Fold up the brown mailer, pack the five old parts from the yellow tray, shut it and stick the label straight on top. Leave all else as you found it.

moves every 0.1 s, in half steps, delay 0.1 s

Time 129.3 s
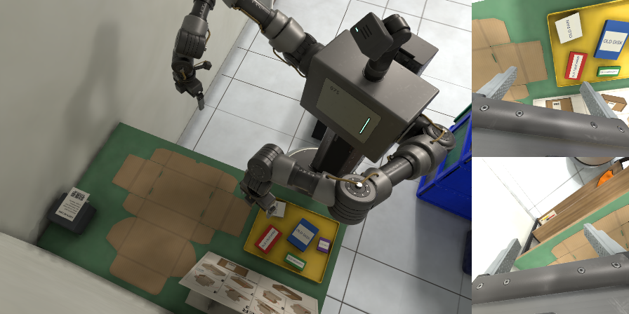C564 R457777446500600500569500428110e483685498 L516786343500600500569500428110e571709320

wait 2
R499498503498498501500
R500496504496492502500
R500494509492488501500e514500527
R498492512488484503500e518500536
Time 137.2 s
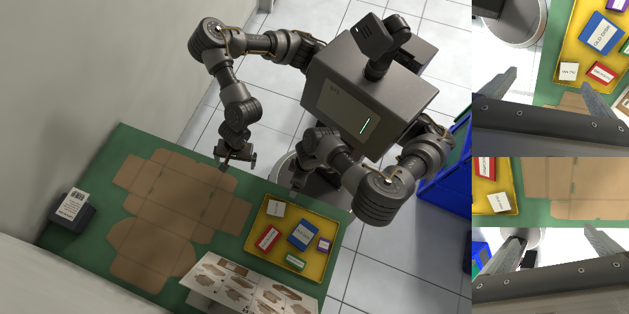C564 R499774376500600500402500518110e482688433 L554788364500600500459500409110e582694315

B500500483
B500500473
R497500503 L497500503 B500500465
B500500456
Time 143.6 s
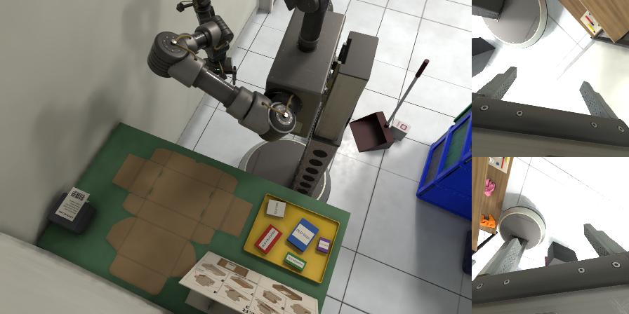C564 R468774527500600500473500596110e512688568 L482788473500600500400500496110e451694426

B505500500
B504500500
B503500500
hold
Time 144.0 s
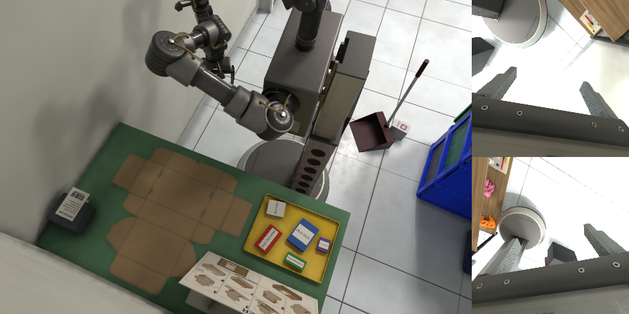C564 R466774528500600500473500596110e510688569 L481788474500600500400500496110e449694427

hold
hold
hold
hold
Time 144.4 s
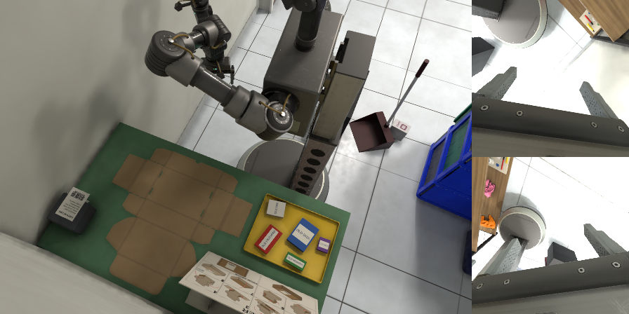C564 R466774528500600500473500596110e510688569 L481788474500600500400500496110e449694427

hold
hold
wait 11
B500500498
B500500489
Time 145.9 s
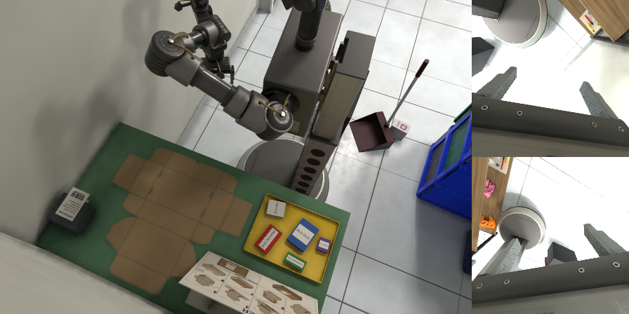C564 R466774528500600500473500596110e510688569 L481788474500600500400500496110e449694427

B500500473
R502500504 B500500455
R504500505 L502500506 B500500442
B502500430
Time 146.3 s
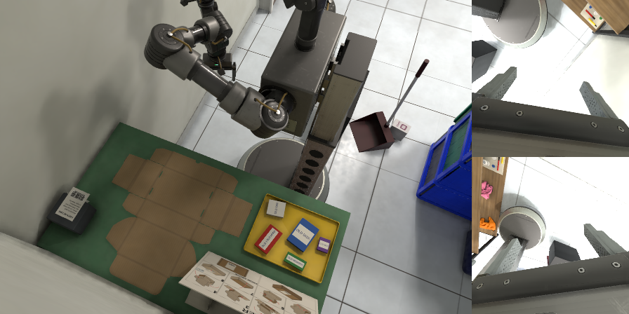C564 R477774539500600500485500599110e525688575 L485788483500600501400500508110e448694441

B501500435
L500500500 B500500443
B499500455
B499500470
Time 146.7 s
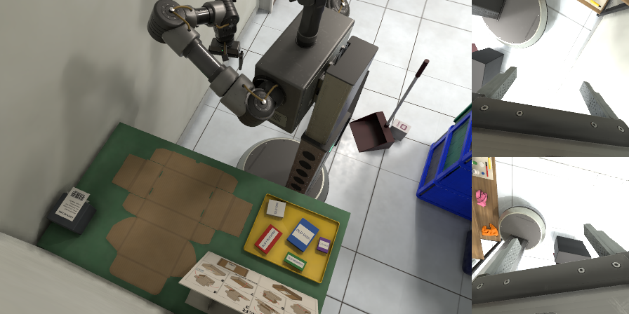C564 R494775554500600500502500600110e547688580 L492788498500600500403500525110e448694462

B501500490
R497500499 L497500497 B509500511
B520501530
R488502498 B528501539
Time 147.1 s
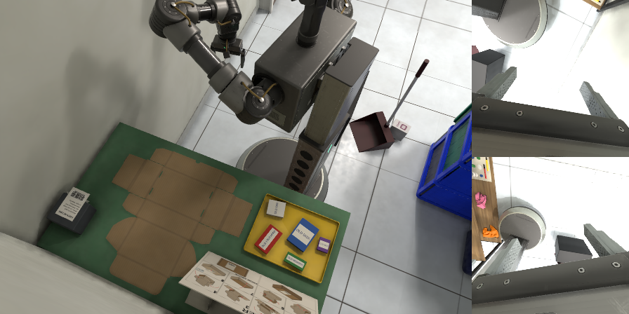C564 R490774554499600500500500600110e541688582 L489788498499600500403499523110e444694462

B526501534
B515500519
R509498500 B504500508
B499500508
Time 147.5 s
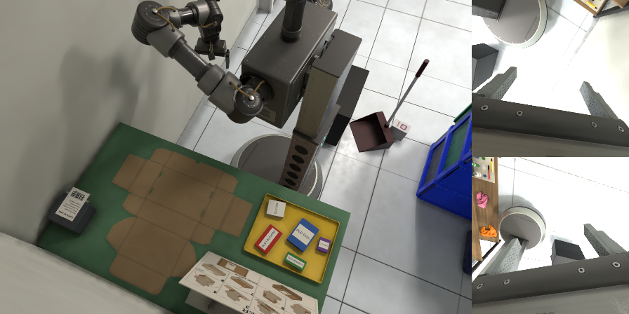C564 R473775554501600500493501600110e526688584 L477789498501600500401501516110e438694458

R515492495 B499500516
B499500524
B500500531
B500500538
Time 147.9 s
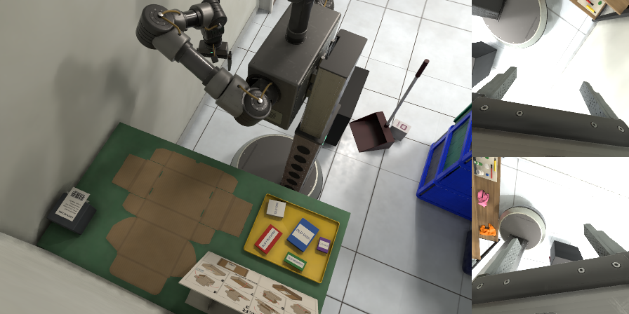C564 R469774548500600500487500599110e519688582 L476788492500600500401500510110e438694450

R501500497 B500500545
B500500550
L503498497 B499500556
B499500562
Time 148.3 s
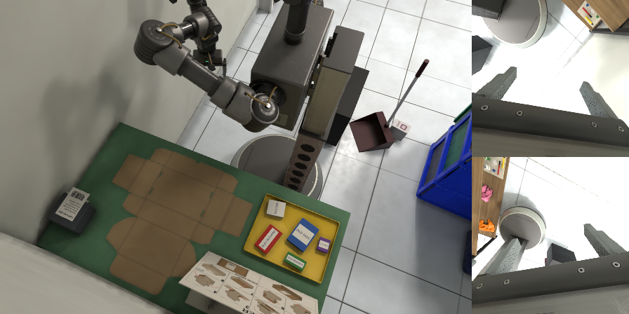C564 R457774533500600500473500596110e500688574 L472788479500600500400500496110e440694432

R496502500 B500500567
B500500571
B499500575
B499500579
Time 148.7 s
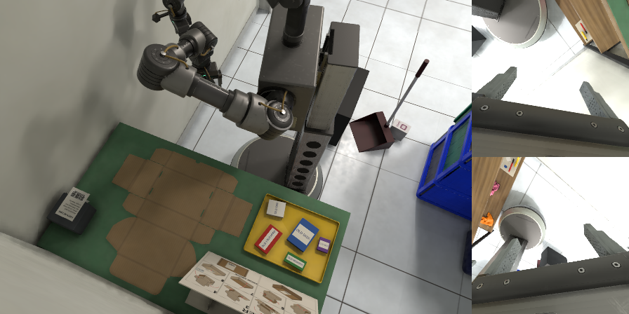C564 R442775510500600500453500588110e476688559 L469788460500600500403500475110e448694408

R501498497 B500500580
L501500497 B500500582
B499500584
B499500585
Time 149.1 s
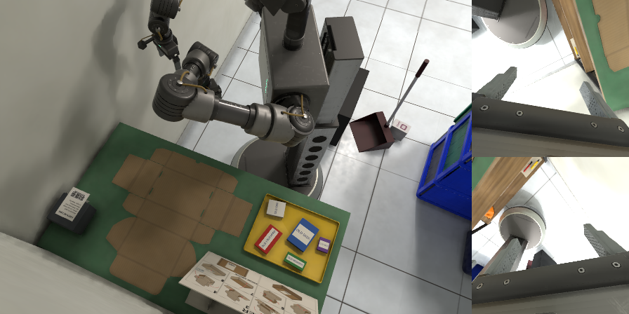C564 R432775480500600500433500574110e453688536 L470788438500600500412500452110e463694382

B499500584
B499500586
B499500583
B500500581
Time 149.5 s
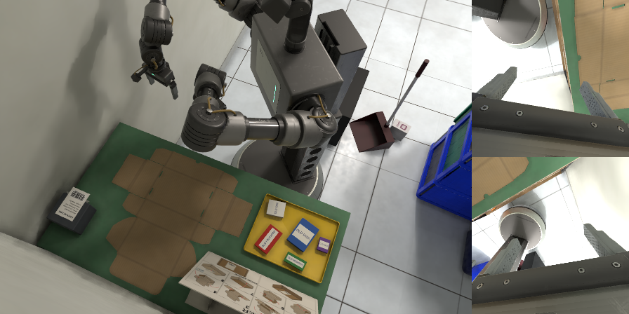C564 R431774447500600500416500555110e437688507 L478788416500600500427500431110e485694360

B500500580
B500500577
B499500573
B499500568
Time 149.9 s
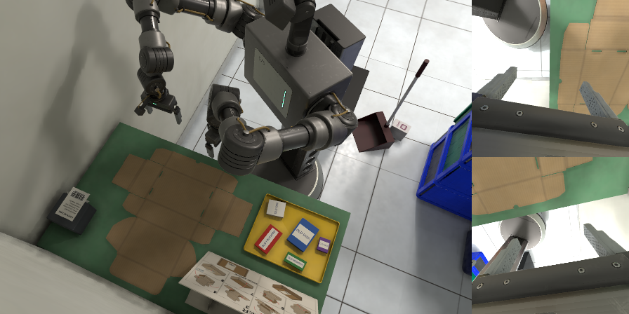C564 R436774418500600500406500534110e428688478 L489788399500600500445500416110e508694346

B499500564
L499500503 B500500558
R499500503 B500500553
B500500547
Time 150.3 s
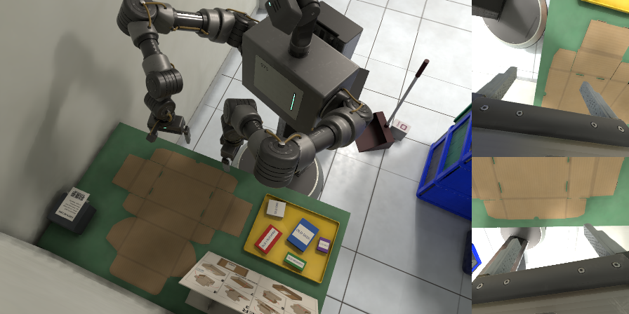C564 R445774397500600500401500517110e426688454 L500788387500600500461500408110e528694339

B499500541
B500500533
B500500526
B500500519
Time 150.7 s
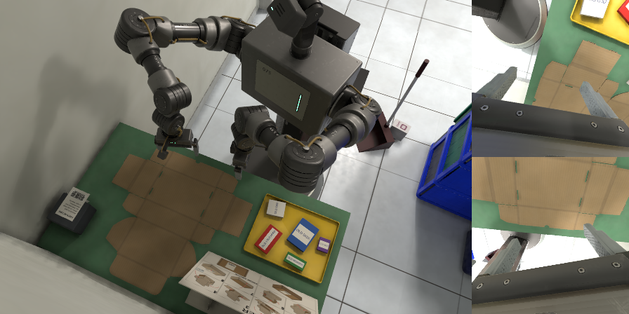C564 R451774386500600500400500506110e427688440 L508788382500600500471500404110e541694336

R498500501 L498500501 B500500512
R499500503
hold
hold
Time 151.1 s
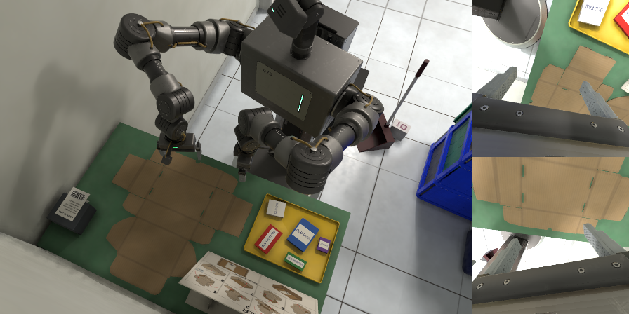C564 R453774383500600500400500504110e427688437 L509788380500600500473500404110e543694336

hold
L500500500
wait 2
R500504500 L500504500
R500516500e500518500 L500516500e500518500
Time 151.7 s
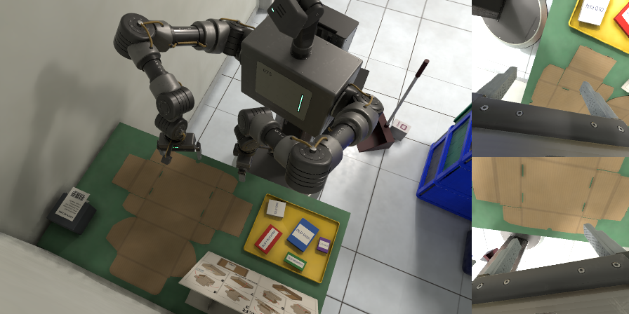C564 R453774383500600500400500504110e427688438 L509788381500600500473500404110e543694336

R500534500e500534500 L500534500e500534500
R500548500e500546500 L500548500e498548501
R500554500e497550499 L500554500e497552499
R500552500e497550499 L500552500e497552499
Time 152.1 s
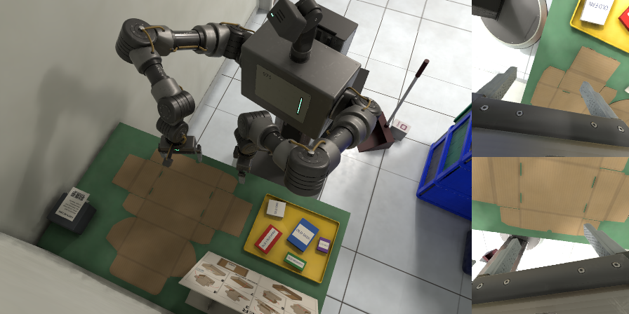C564 R452782384500600500400500504110e427697437 L509796381500600500473500404110e543703336

R500544500e500544500 L500544500e500544500
R500528500e503534503 L500528500e505530502
hold
hold
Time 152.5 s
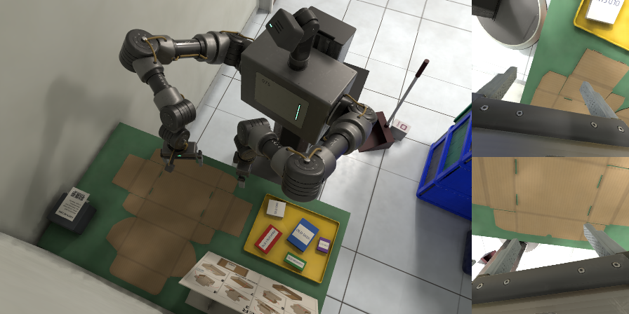C564 R452790383500600500400500504110e427704438 L509804380500600500473500404110e543710336

hold
hold
hold
hold
